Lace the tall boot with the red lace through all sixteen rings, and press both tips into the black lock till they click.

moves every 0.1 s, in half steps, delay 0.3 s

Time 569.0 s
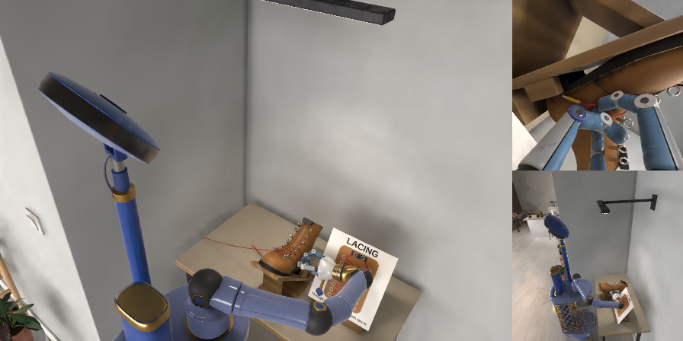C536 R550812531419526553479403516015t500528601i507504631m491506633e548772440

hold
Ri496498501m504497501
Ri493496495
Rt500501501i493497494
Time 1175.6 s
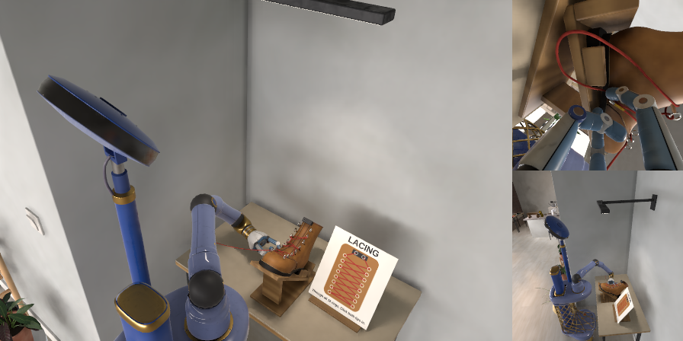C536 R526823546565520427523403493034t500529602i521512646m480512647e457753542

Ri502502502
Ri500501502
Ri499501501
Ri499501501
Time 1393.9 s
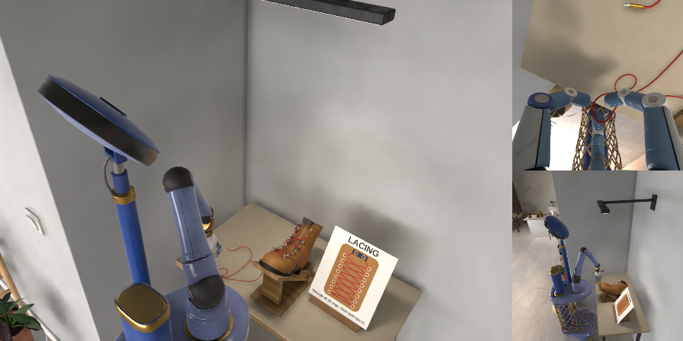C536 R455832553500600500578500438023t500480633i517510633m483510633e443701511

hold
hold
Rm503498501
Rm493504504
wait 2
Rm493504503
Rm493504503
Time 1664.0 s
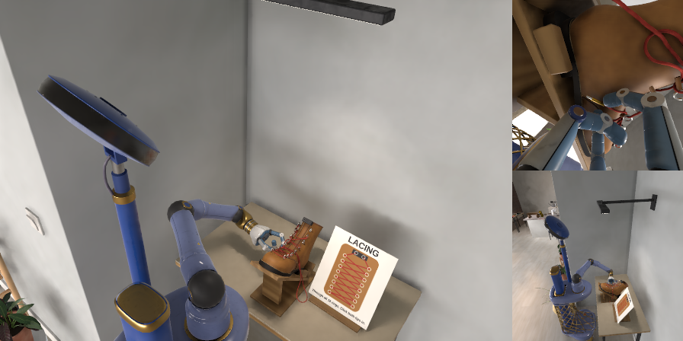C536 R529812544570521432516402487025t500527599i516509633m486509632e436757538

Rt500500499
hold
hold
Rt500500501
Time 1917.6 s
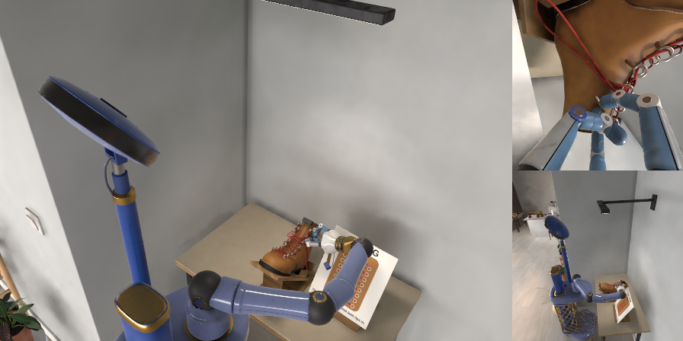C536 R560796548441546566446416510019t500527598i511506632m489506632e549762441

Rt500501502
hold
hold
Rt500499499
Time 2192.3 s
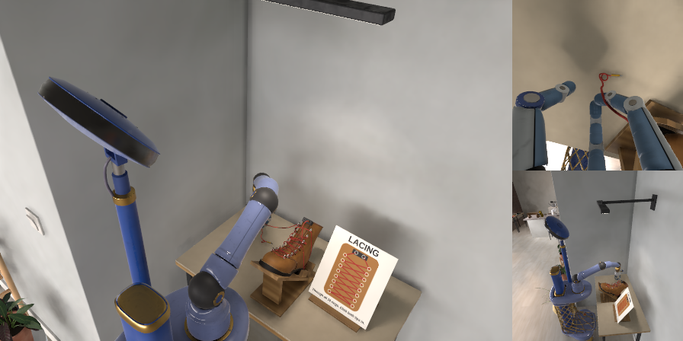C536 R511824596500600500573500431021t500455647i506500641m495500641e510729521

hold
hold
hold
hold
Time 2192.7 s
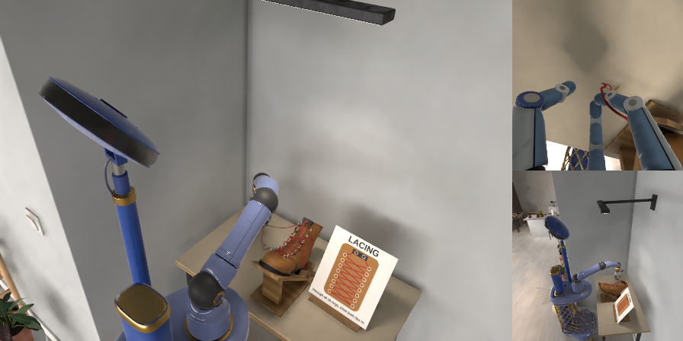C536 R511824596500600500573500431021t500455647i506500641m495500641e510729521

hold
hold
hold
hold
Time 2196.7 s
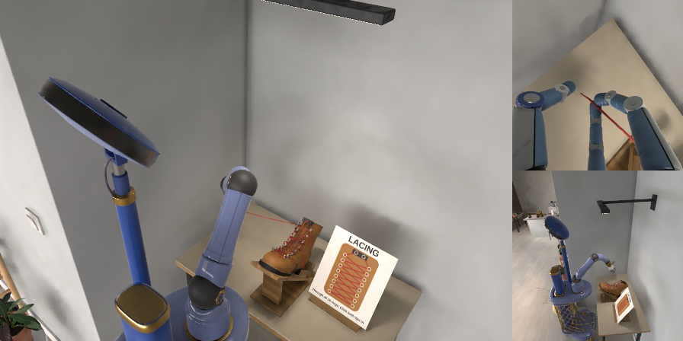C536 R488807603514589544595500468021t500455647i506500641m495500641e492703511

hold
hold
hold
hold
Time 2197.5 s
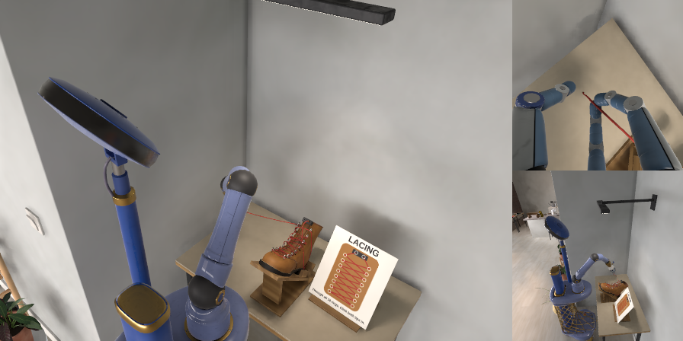C536 R488807603514589544595500468021t500455647i506500641m495500641e492703511

hold
hold
hold
hold
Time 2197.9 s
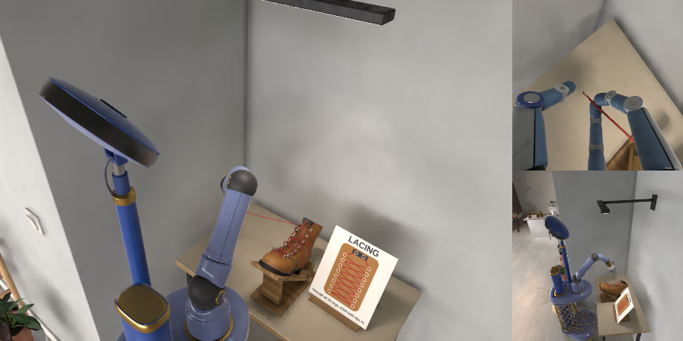C536 R488807603514589544595500468021t500455647i506500641m495500641e492703511

hold
hold
hold
hold
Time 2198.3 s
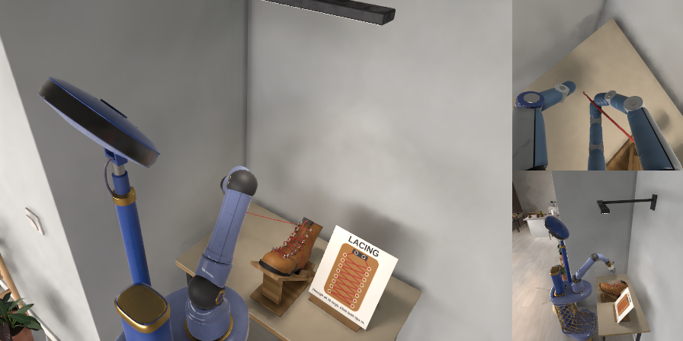C536 R488807603514589544595500468021t500455647i506500641m495500641e492703511

hold
hold
hold
hold
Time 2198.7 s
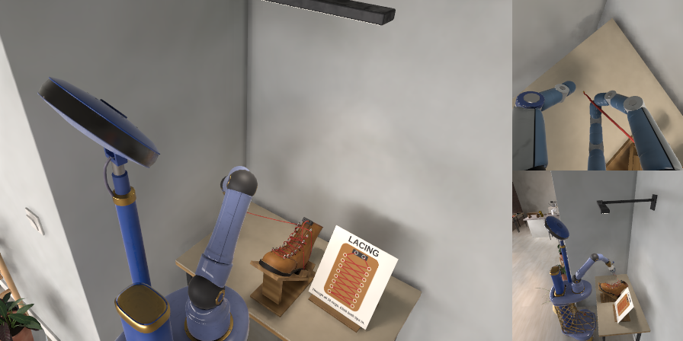C536 R488807603514589544595500468021t500455647i506500641m495500641e492703511

hold
R494504495497500501500
R487508490495498502500
R483510488492498503500
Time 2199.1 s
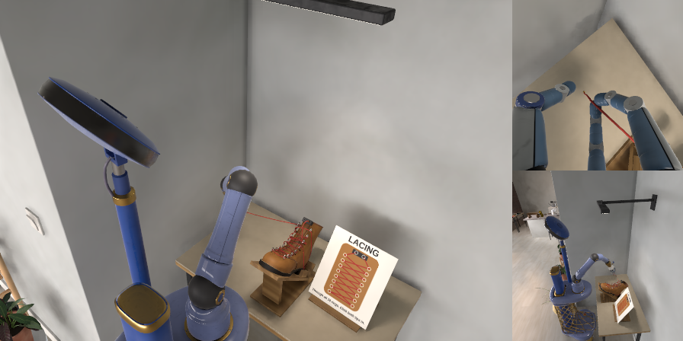C536 R488807603514589544595500468021t500455647i506500641m495500641e492703511

R486510487490500502500
R486510487490500502500
R485508489490500502500
R485508489489500504500
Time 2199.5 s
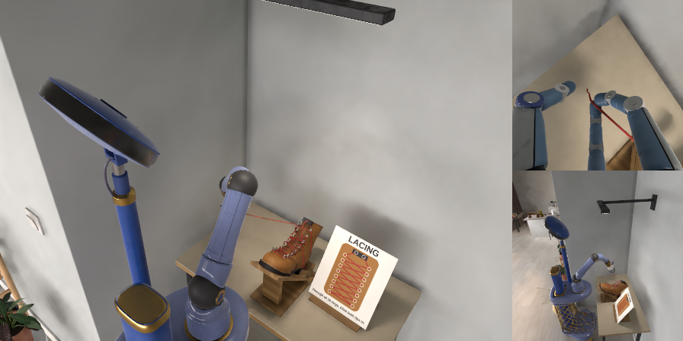C536 R485809600513591539595500469021t500455647i506500641m495500641e493704512

R485510489489498504500
R486510487492498503500
R486510487492500503500
R483508488490500502500
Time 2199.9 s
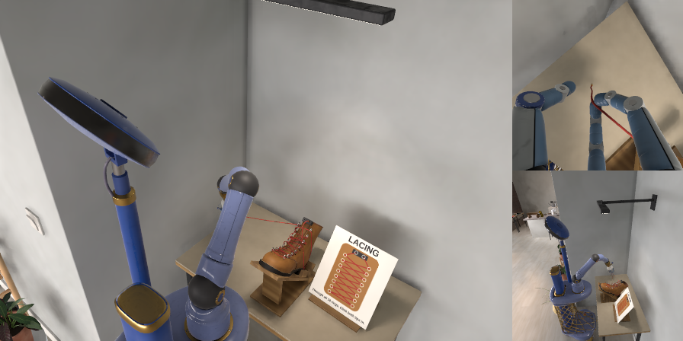C536 R482810598511594534595500469021t500455647i506500641m495500641e494706513

R485510489490500502500
R485510489492500503500
R484510486491500505500
R485508489489498504500
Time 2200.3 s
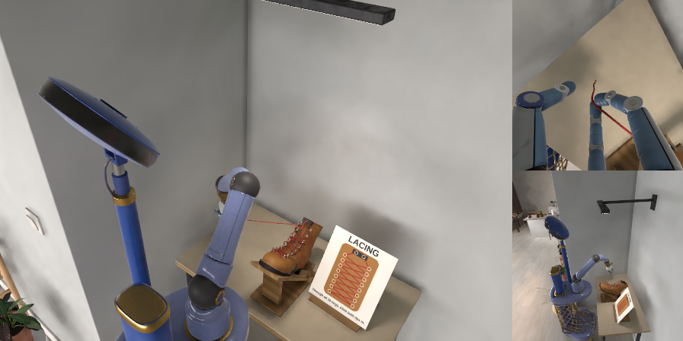C536 R479813595509596527595500470021t500455647i506500641m495500641e495708514

R485508489490498502500
R486510487490500502500
R484510486492500503500
R485510489492500503500
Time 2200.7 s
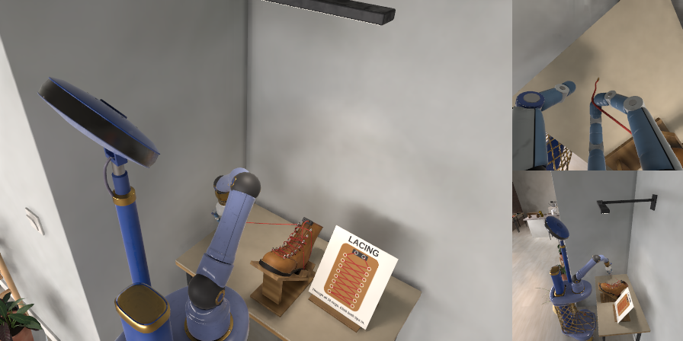C536 R476815593506598521596500471021t500455647i506500641m495500641e495710516

R485510489490500502500
R485510489489500504500
R485510489489498504500
R486510487492498503500
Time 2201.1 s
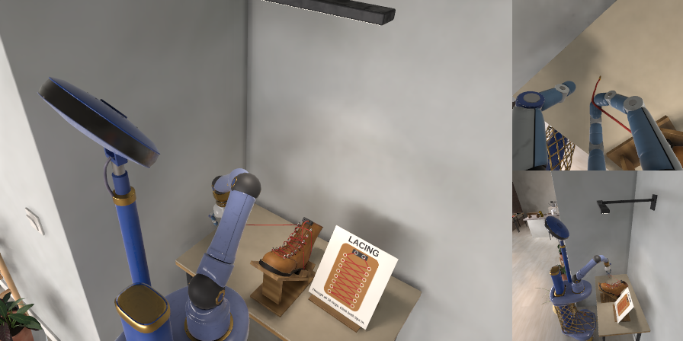C536 R472818590504599514596500471021t500455647i506500641m495500641e495712518

R484510486492500503500
R485510489490500502500
R485510489490500502500
R485510489492500503500
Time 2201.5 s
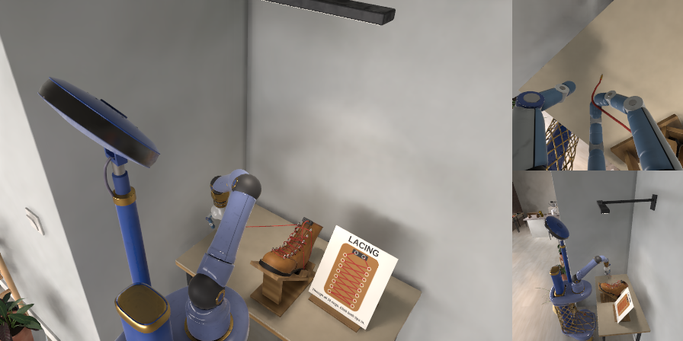C536 R469820587502600508596500471021t500455647i506500641m495500641e496714520

R486508487492500503500
hold
R496502498
R500500500
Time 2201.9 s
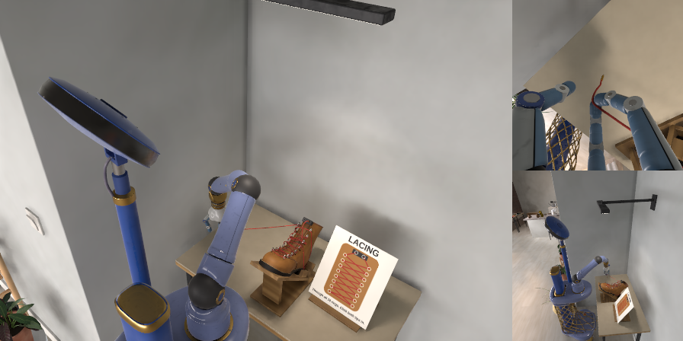C536 R466822584500600502596500471021t500455647i506500641m495500641e495716522

hold
hold
hold
hold
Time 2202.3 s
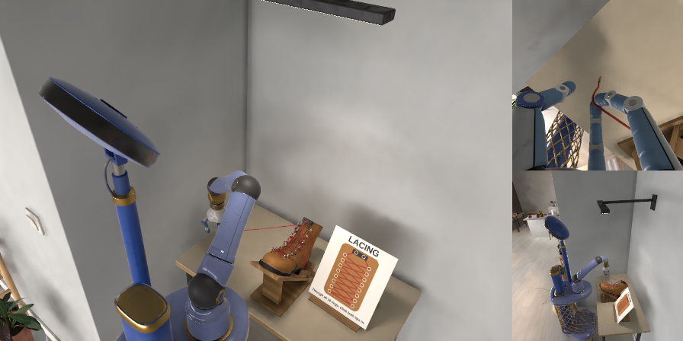C536 R465822584500600500596500471021t500455647i506500641m495500641e495717522

hold
hold
hold
hold
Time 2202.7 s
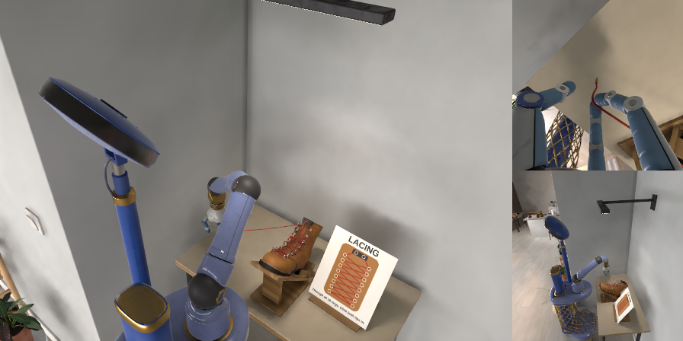C536 R465822584500600500596500471021t500455647i506500641m495500641e495717522

Rt500506500
Rt500508501
Rt500508501
Rt500508500
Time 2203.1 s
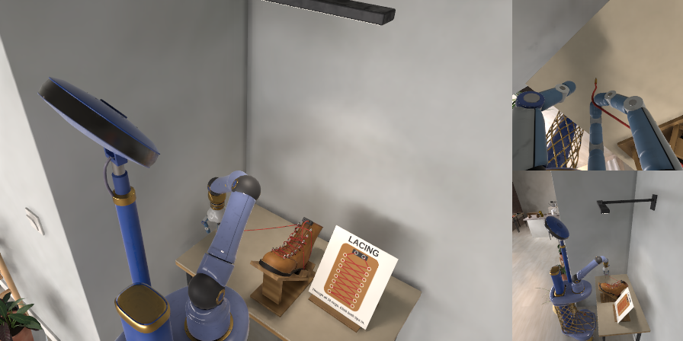C536 R465822584500600500596500471021t500456647i506500641m495500641e495717522

Rt500509500
Rt500509499
Rt500509499
hold
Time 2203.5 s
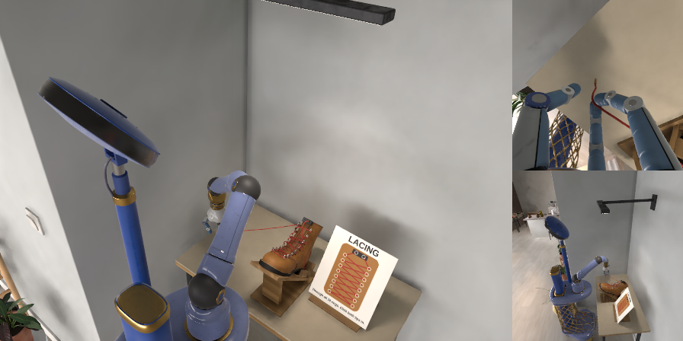C536 R465822584500600500596500471015t500465647i506500641m495500641e495717522

hold
R498504504t500501500
R497508507500502500500e491506509
R497510512e489508510
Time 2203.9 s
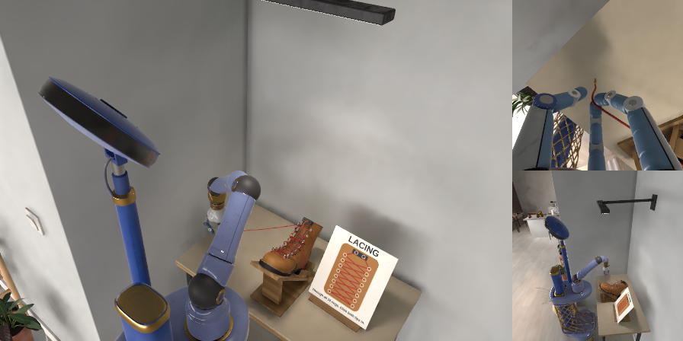C536 R465822584500600500596500471008t500475647i506500641m495500641e495717522

R497510512500502500500
R496510509500504500500
R496510509
R496510509500502500500
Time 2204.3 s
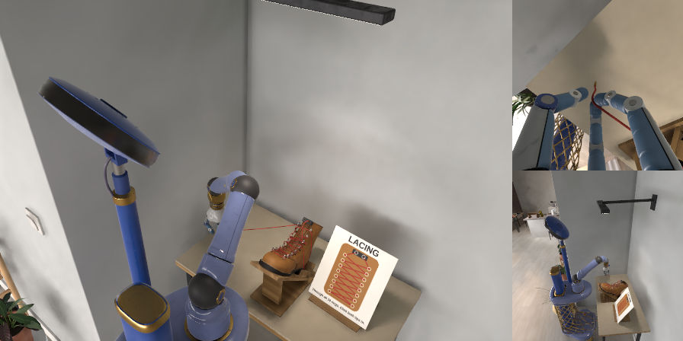C536 R465824586500600500595500470008t500475647i506500641m495500641e494718524

R497510512500504500500
R497508512
R496508509500502500500
R498510510500502500500
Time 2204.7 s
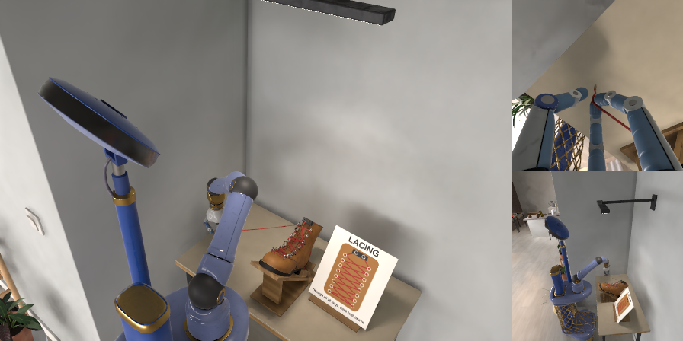C536 R464826588500600500595500468008t500475647i506500641m495500641e493721526

R498510510500504500500
R497510512
R495508511502502501500
R495510511500502500500
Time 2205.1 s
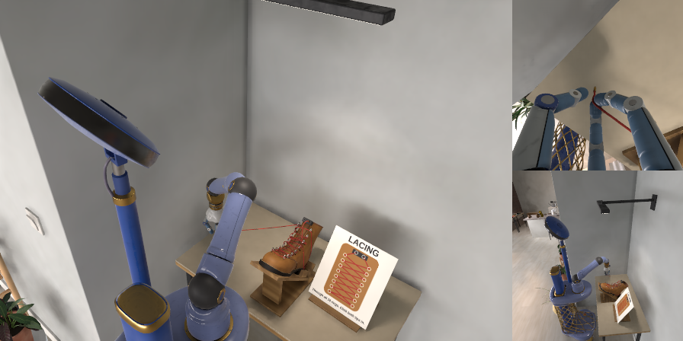C536 R463828590499600499594500466008t500475647i506500641m495500641e492724528

R496510509500504500500
R498510510
R498508510503504499500
R497508512
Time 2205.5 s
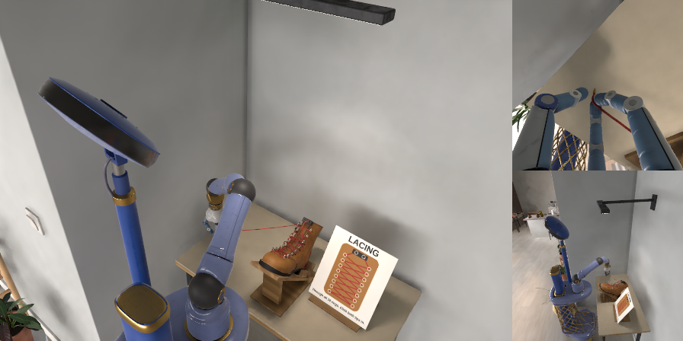C536 R462830593499600499593500464008t500475647i506500641m495500641e491726530

R495510511500502500500
R496510509500502500500
R498508510500502500500
R499506506500502500500
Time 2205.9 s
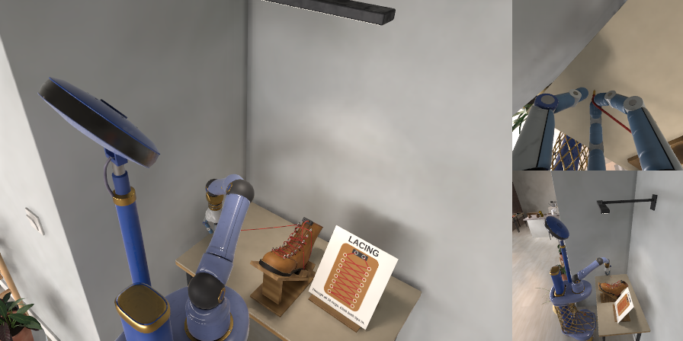C536 R462832595500600500592500462008t500475647i506500641m495500641e490729532

hold
hold
hold
hold
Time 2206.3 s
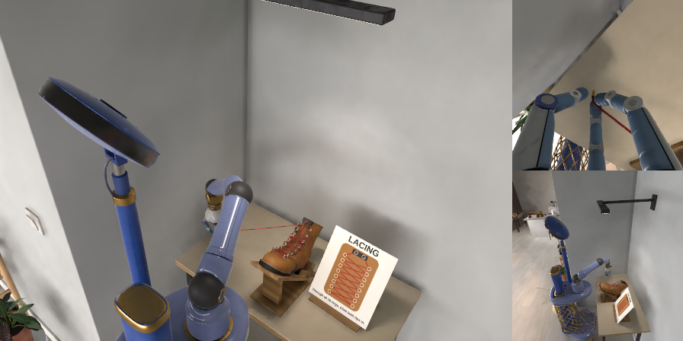C536 R461834597499600500592500460008t500475647i506500641m495500641e489730533

hold
hold
Rt500504500
hold
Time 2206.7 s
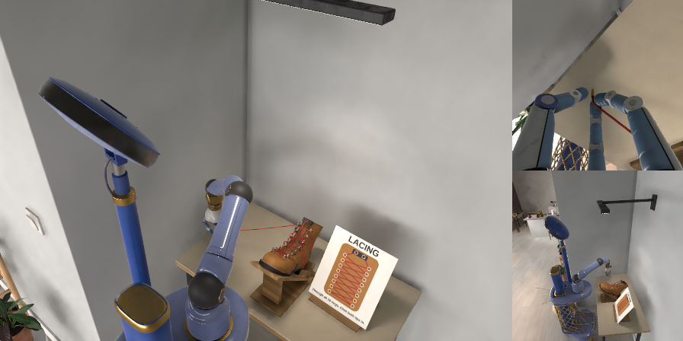C536 R461834597499600500592500460008t500475647i506500641m495500641e489730533

hold
hold
hold
hold
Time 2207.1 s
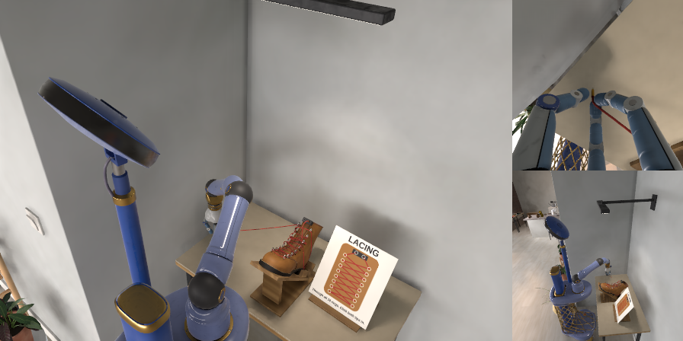C536 R461834597499600500592500460006t500479647i506500641m495500641e489730533

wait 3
R497500501
R495502502
R495502502
R495502502
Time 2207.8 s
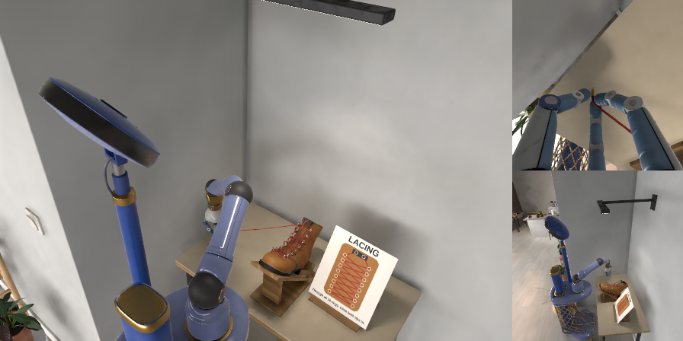C536 R461834597499600500592500460005t500479647i506500641m495500641e489730533

R493504501
R493504501
R495502502
R495502502m508498496
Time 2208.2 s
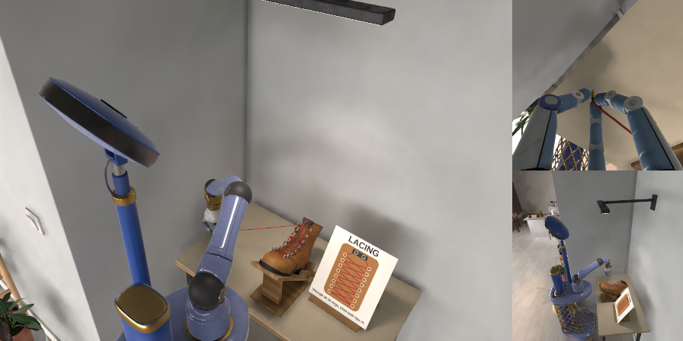C536 R460835597499600500592500460005t500479647i506500641m495500641e488731533

hold
hold
hold
Rm509499495
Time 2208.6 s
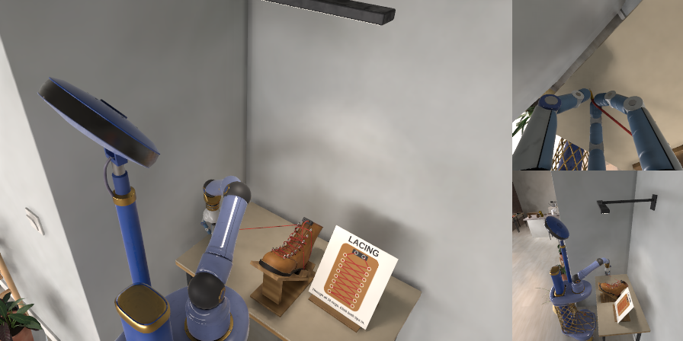C536 R459835598499600500592500460005t500479647i506500641m495499641e488732534

R500500500502500505500
R500502500506500516500
R501502498509500524500m508498495
R501502498512500527500
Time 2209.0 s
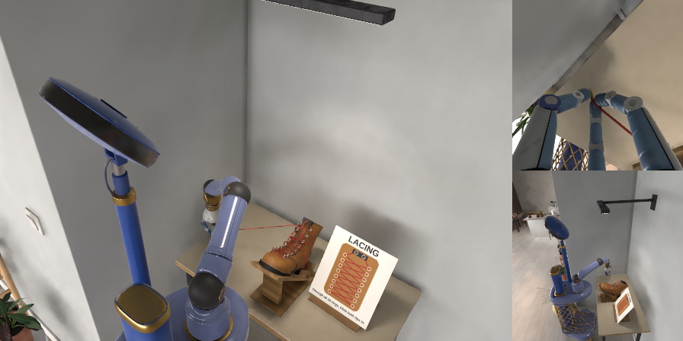C536 R459835598498600500592502461004t500479647i505500641m496499640e488732534

R500504500512500527500
R500504500510500526500
R500502500510500526500
R500502500512500527500
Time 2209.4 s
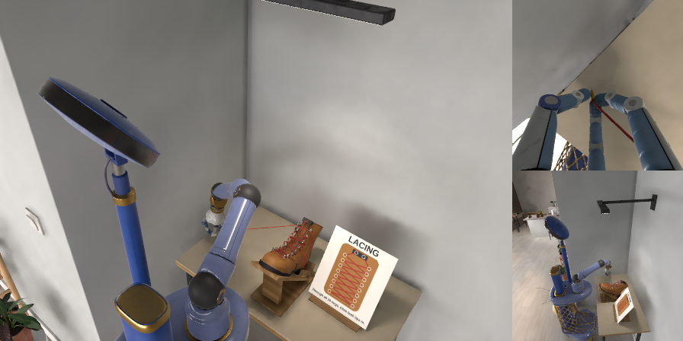C536 R458836598481598508590521462004t500479647i505500641m497498640e499733530

R500502500510500522500
R497502501505502513500e534524489
R496502500
R496502500
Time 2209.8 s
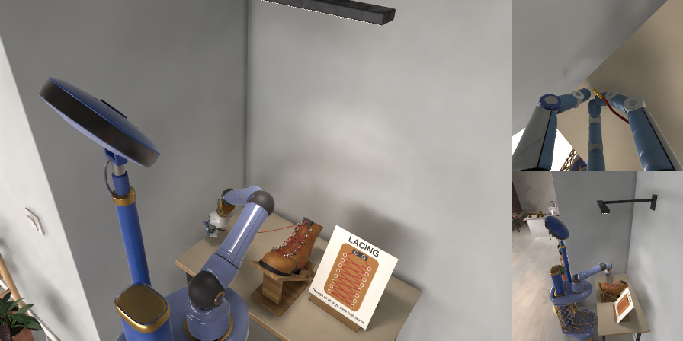C536 R458836598464592515585539464005t500479647i506500641m496497640e510737526

R497502501
hold
hold
hold
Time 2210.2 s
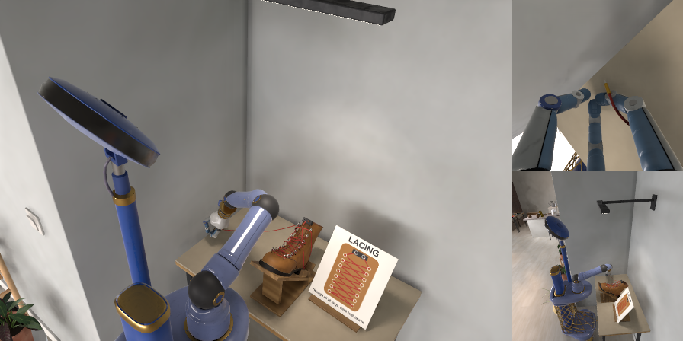C536 R457837598462591516584541464005t500479647i506500641m496497640e512739526

hold
hold
hold
hold
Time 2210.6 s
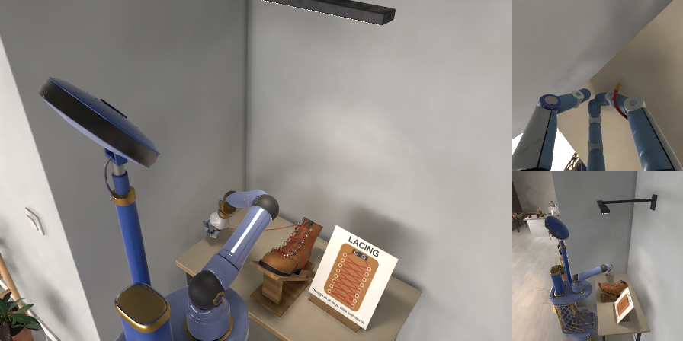C536 R457837599462591516583541464005t500479647i506500641m496497640e512739526

hold
hold
hold
hold
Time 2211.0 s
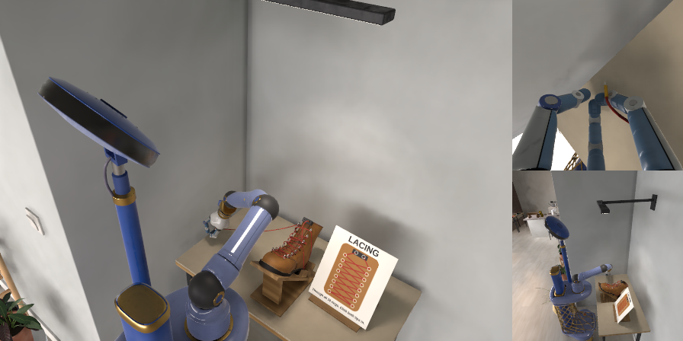C536 R457837599462591516583541464005t500479647i506500641m496497640e512739526

hold
hold
hold
hold
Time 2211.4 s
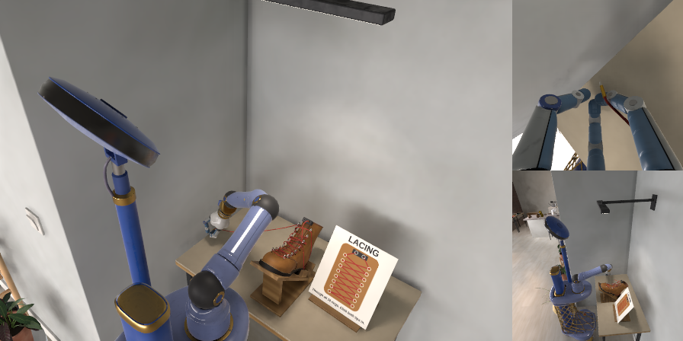C536 R457837599462591516583541464005t500479647i506500641m496497640e512739526

hold
hold
hold
hold
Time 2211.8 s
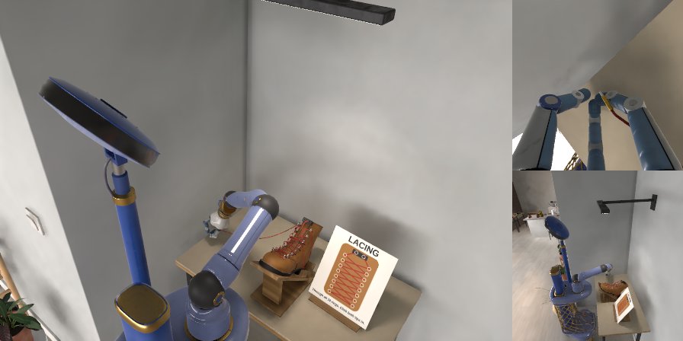C536 R457837599462591516583541464005t500479647i506500641m496497640e512739526

hold
hold
hold
hold
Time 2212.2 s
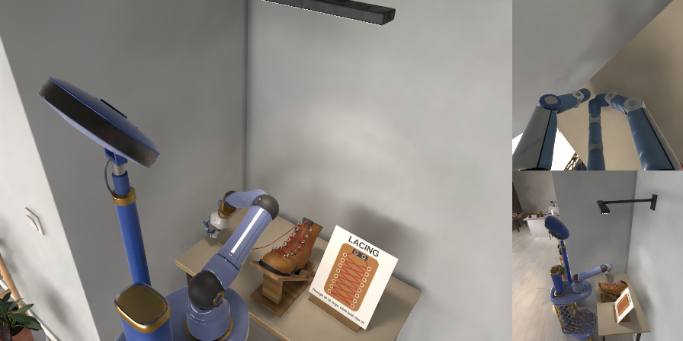C536 R457837599462591516583541464005t500479647i505501641m497496639e512739526

hold
hold
hold
hold
